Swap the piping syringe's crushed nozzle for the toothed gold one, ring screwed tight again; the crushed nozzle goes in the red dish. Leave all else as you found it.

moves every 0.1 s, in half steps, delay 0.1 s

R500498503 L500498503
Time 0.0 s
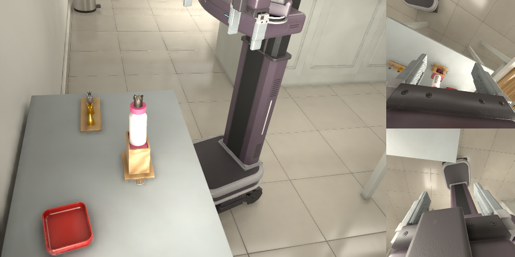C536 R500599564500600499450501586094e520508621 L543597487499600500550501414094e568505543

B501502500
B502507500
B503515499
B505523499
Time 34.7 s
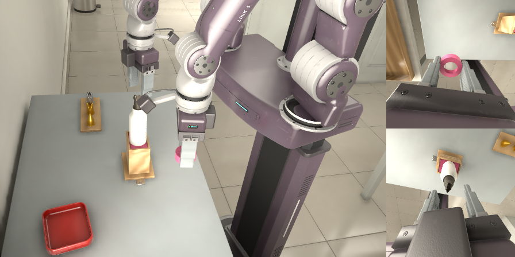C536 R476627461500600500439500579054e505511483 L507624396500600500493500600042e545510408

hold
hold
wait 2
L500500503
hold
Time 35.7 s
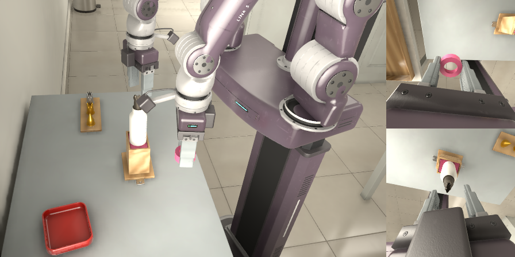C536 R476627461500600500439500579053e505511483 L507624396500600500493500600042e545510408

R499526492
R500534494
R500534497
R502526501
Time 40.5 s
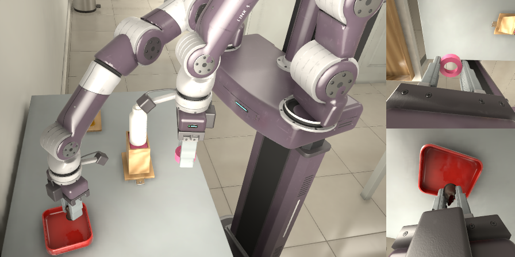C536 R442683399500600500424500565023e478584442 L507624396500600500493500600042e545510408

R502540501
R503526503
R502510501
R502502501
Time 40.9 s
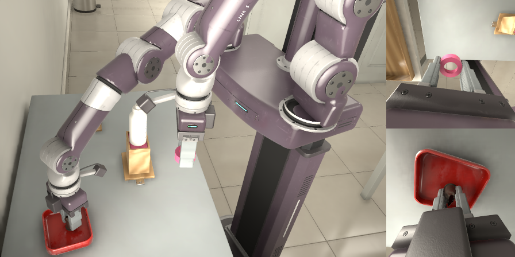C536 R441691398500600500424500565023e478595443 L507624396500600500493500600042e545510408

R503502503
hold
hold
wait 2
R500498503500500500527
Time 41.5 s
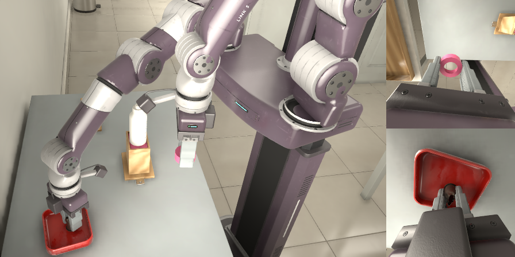C536 R441691398500600500424500565023e478595443 L507624396500600500493500600042e545510408

hold
hold
hold
R502490501
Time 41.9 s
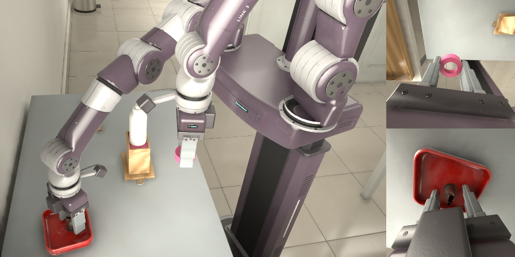C536 R441691398500600500424500565050e478595443 L507624396500600500493500600042e545510408

R502470501
R502446504
R500422513500502500500
R493422533501508498500
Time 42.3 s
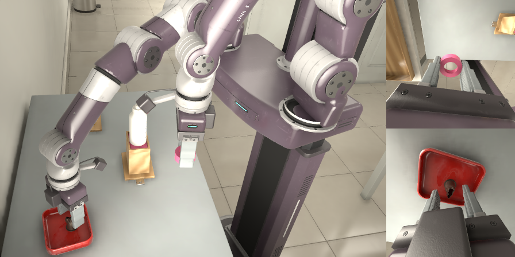C536 R441683399500600499424500565050e478588442 L507624396500600500493500600042e545510408

R485446568501516498500
R477474596501524498500
R475490607501526498500
R474496609500526500500
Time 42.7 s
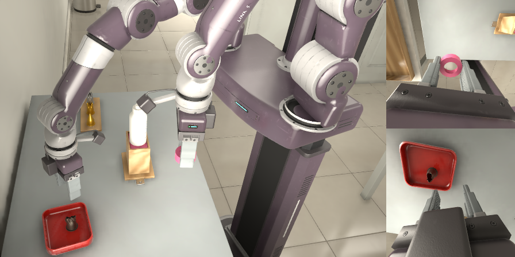C536 R436674417500600499436501576050e472568450 L507624396500600500493500600042e545510408

R475498607502526501500
R477498608503528500500
R480498608501528498500
R481498610501526498500
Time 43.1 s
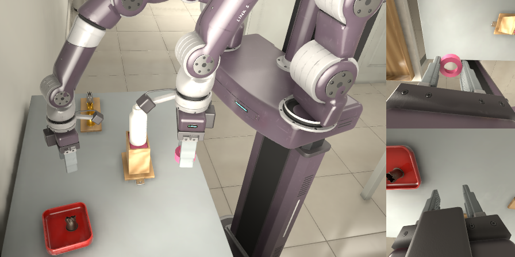C536 R430674437500600499450501587050e467563460 L507624396500600500493500600042e545510408

R484498609503526500500
R487500609502526501500
R492500609502526501500
R497498610503528500500
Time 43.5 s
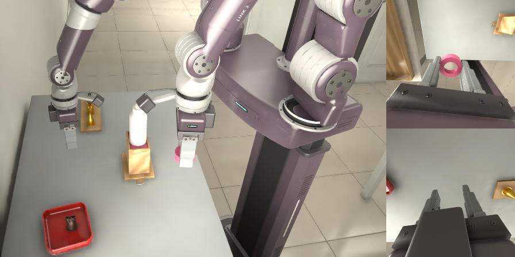C536 R426674460500600499468501595050e462559473 L507624396500600500493500600042e545510408

R498498611501528498500
R500498609500526500500
R505498609502526501500
R508498609503526500500
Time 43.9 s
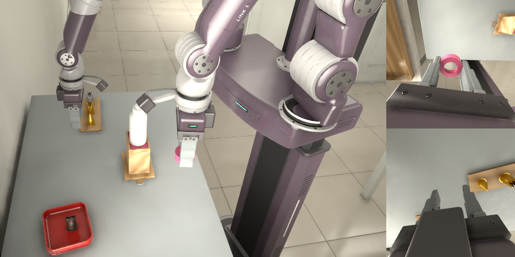C536 R425674487500600499490501600050e459556492 L507624396500600500493500600042e545510408

R508498609503526500500
R509500607503526500500
R510502603503526500500
R509508589500522500500
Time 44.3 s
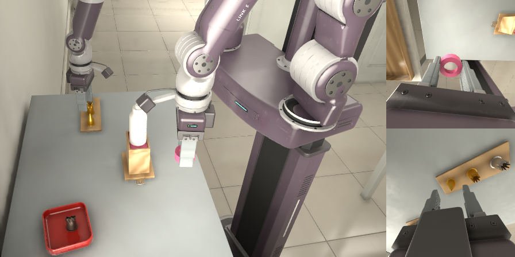C536 R426674508500600500508500600050e459555504 L507624396500600500493500600042e545510408

R507518560500514500500
R503522534503508500500
R501512514
hold
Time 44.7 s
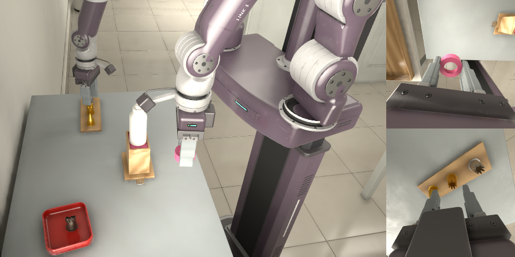C536 R427678519501600500517500599050e459559514 L507624396500600500493500600042e545510408

hold
hold
hold
R500510500500500500496
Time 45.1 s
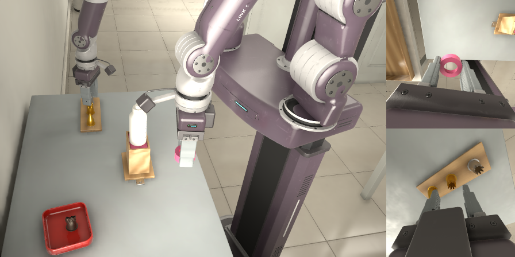C536 R427678519500600500517500599050e459559514 L507624396500600500493500600042e545510408

R499526502
R500538503
R499542504
R500538503
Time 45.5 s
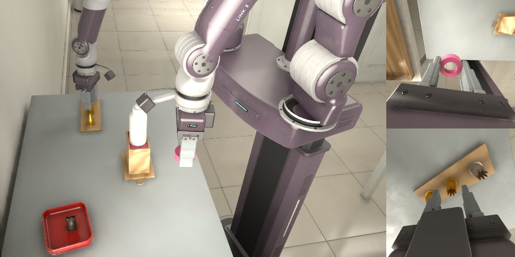C536 R426684520501600500517500599046e457564514 L507624396500600500493500600042e545510408

R502526501
R502512501
hold
hold
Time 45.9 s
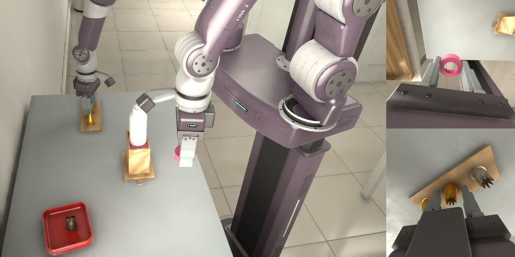C536 R426690520501600500517500599046e456570515 L507624396500600500493500600042e545510408

hold
hold
R503498500500502500474
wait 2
R501496498
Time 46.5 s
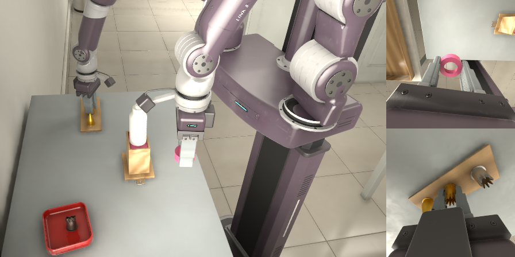C536 R426690520501600500518500598023e456570515 L507624396500600500493500600042e545510408

R501494498
R501476498
R503454500
R507428495500498500500
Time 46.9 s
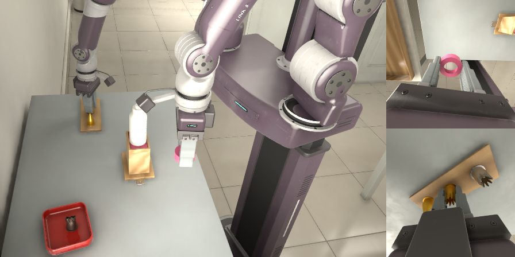C536 R426686520501600500518500598022e457566515 L507624396500600500493500600042e545510408

R510410488500494500500
R520406473500490500500
R535408459500484500500
R544414448498480499500
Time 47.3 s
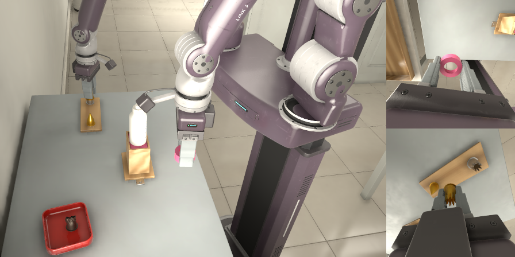C536 R428670518500600500514500599022e461552512 L507624396500600500493500600042e545510408

R546418442498478499500
R549420439500476497500
R549420439500476497500
R550424437498476499500
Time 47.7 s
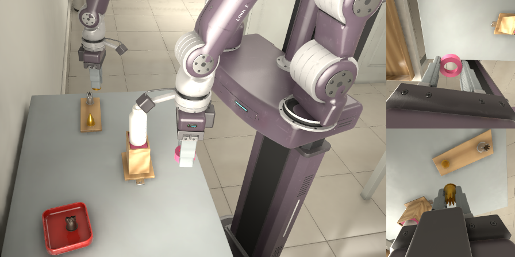C536 R437652506500600501498499600022e471534504 L507624396500600500493500600042e545510408

R551426436498474499500
R554430433498472499500
R558436428500472497500
R560448425500470497500
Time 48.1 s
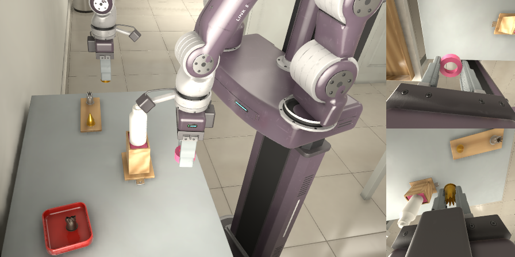C536 R450635490499600501476499597022e488517494 L507624396500600500493500600042e545510408

R563458422498468499500
R567472418498468499500
R568486416498468499500
R565496419497468497500
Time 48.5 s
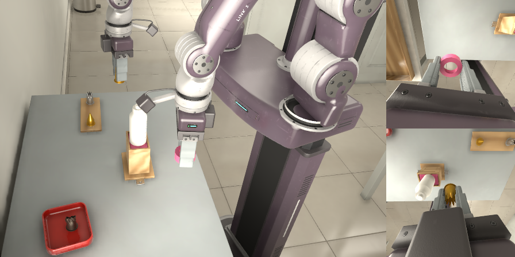C536 R464627473499600501454499589022e500512487 L507624396500600500493500600042e545510408

R559504427497470497500
R544518448498480499500
R527526471498488499500
R512518486
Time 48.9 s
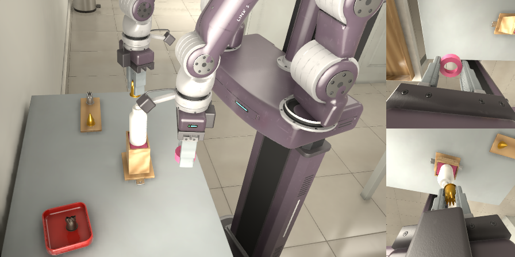C536 R475630460499600501439499579022e503513481 L507624396500600500493500600042e545510408

hold
R502500501498500499500
hold
hold
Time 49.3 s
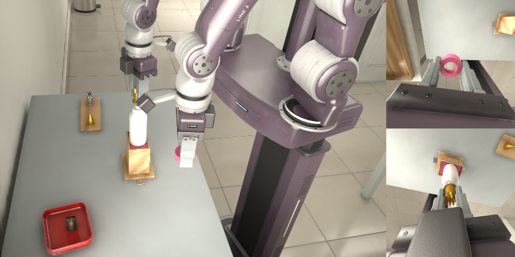C536 R475631459500600500438500578022e502514480 L507624396500600500493500600042e545510408

R502508501
R502518501
R502520501
R502516501
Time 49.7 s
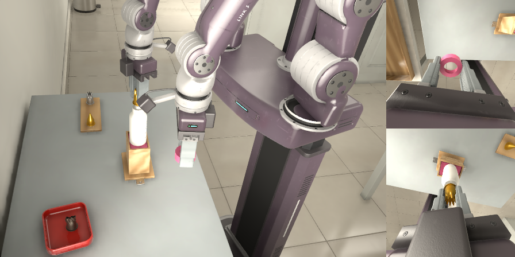C536 R475633459500600500438500578022e501515479 L507624396500600500493500600042e545510408

R503514500
R503510500
R502504501
hold
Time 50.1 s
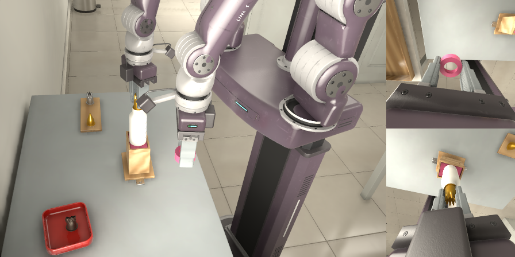C536 R476637459500600500438500578022e499517478 L507624396500600500493500600042e545510408

hold
R502502501500500500527
hold
hold
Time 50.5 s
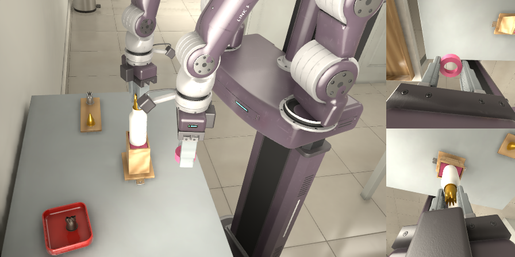C536 R476637459500600500438500578043e499517478 L507624396500600500493500600042e545510408

hold
R502494501 L502498504
R502478501 L495498519500506500500
R502458501 L486498535500512500500
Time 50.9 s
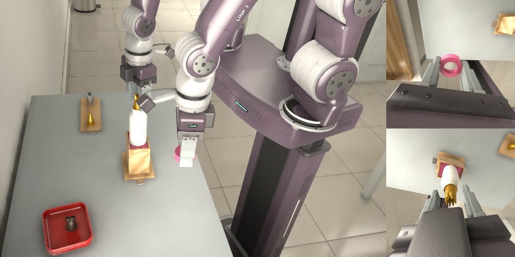C536 R475635459500600500438500578049e500516478 L506624397500600500495500600042e545510409

R498436509500504500500 L475498558500518500500
R493424520500508500500 L467498577502524501500
R485448545500518500500 L461498587502528501500
R478480570501530498500 L460498592502528501500
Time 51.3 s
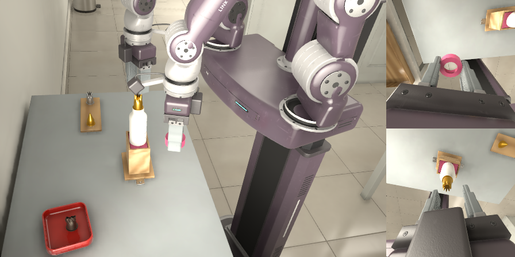C536 R474623462500600500441500581049e506510485 L500624410500600499509501600042e542511413

R473498582501536498500 L458498593502530501500
R472502583502536501500 L457498592502530501500
R473504582502536501500 L458498593503530500500
R473504582503536500500 L458498593503530500500
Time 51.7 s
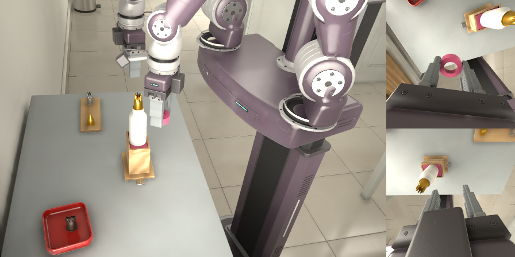C536 R467622481500600499467501594049e505509494 L490624432501600499534501594042e534514425

R473502582503536500500 L458498593503530503500
R473502582502534501500 L460500592503528503500
R473504582502534501500 L462504586503528500500
R473504582503536500500 L465506575503526500500
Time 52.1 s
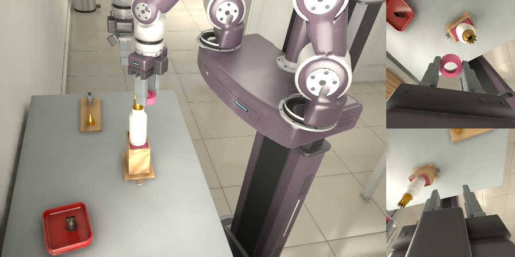C536 R460623499500600499493501600049e500510501 L481625451501600499553500584042e528519434

R474502577503534500500 L473506561502520501500
R478502570503530500500 L481506541502512501500
R483502554503524503500 L492502519502506501500
R489500538503518503500
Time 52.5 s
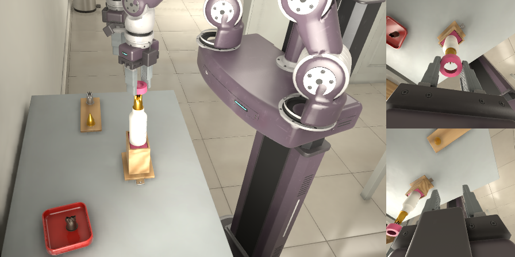C536 R455624513501600499513501599049e497512506 L476626461501600499562500579042e524523439

R496498520
hold
L503498500
hold
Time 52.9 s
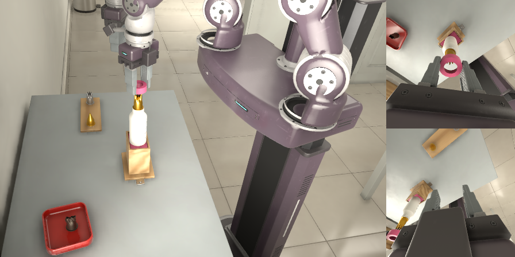C536 R453624517500600500519500598049e495512508 L476626461500600500562500578042e524523439

hold
hold
R503498497
hold
hold
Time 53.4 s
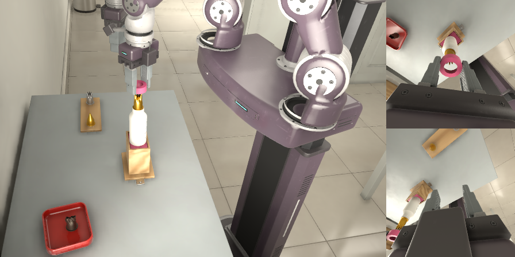C536 R453624516500600500519500598049e495512508 L476626461500600500562500578042e524523439

R504498498 L504498498
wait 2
L503510497
L503522497
L503532497
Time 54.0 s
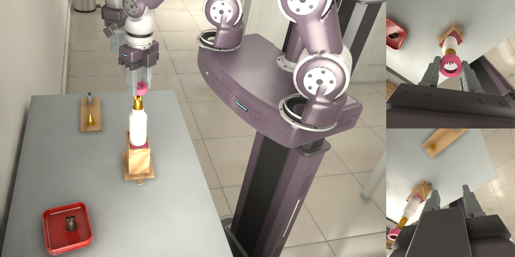C536 R453624516500600500519500598049e495512508 L476628461500600500562500578042e523525440

L501536498
L501536498
L503532500
L503526500
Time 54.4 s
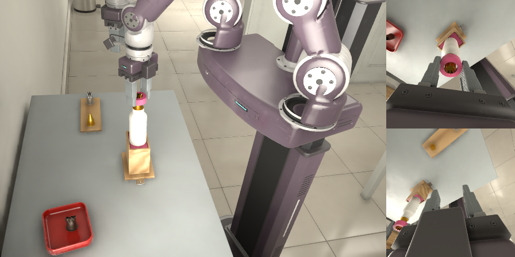C536 R453624516500600500519500598049e495512508 L476636461501600500562500578042e521528441

L504520498
L504514498
L503508500500508500500
L503504500500546500500
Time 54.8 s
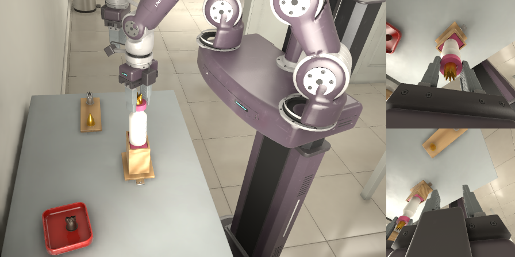C536 R453624516500600500519500598049e495512508 L476640461500600500564500577042e519531442

L503502500500588500500
L503502500501606498500
L503502500500610497500
L504502498498610499500
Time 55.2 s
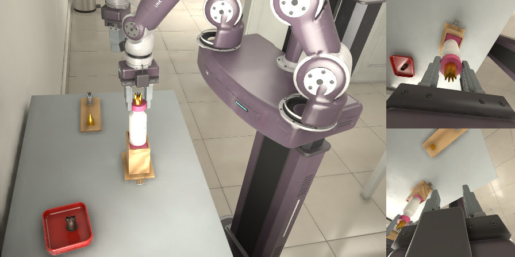C536 R453624516500600500519500598049e495512508 L476640461500600500599500515041e519531442

L504502498500610500500
L504502498500610497500
L503502500498610499500
L503502500498608499500
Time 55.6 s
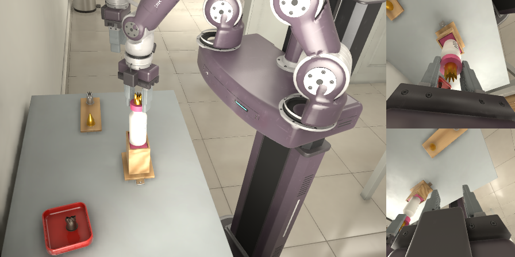C536 R453624516500600500519500598049e495512508 L476640461500600500579500438041e519531442

L504502498498610499500
L504502498498610499500
L504502498498610499500
L503502500498610499500
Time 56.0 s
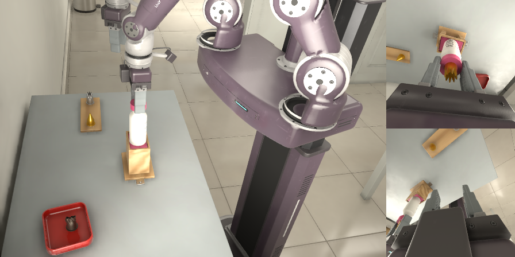C536 R453624516500600500519500598049e495512508 L476640461500600500508500400041e519531442

L503502500498610499500
L504502498500610500500
L504502498500610500500
L503502500500610500500
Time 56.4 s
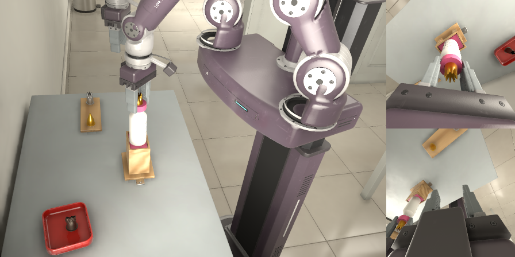C536 R453624516500600500519500598049e495512508 L476640461500600501432500426041e519531442

L503502500498610499500
L503502500500610500500
L504502498500610500500
L504502498500610500500
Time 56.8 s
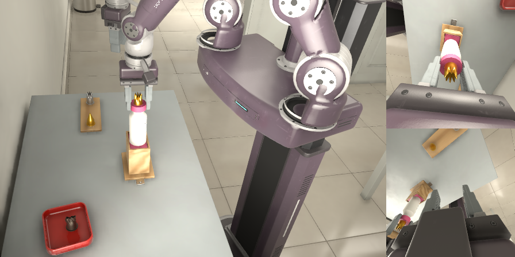C536 R453624516500600500519500598049e495512508 L476641461500600500401500489041e518532442

L503502500500610500500
L503502500500610500500
L504502498500610500500
L504502498500610500500
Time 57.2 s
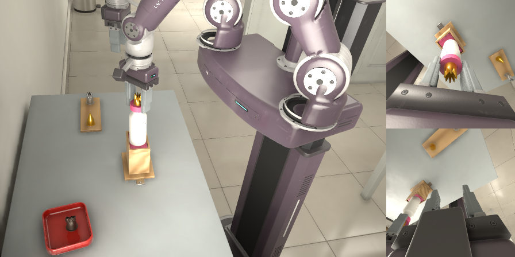C536 R453624516500600500519500598049e495512508 L476641461500600500424500566041e518532442

L503502500500610500500
L503502500500610500500
L503502500500602500500
L503502500500564500500
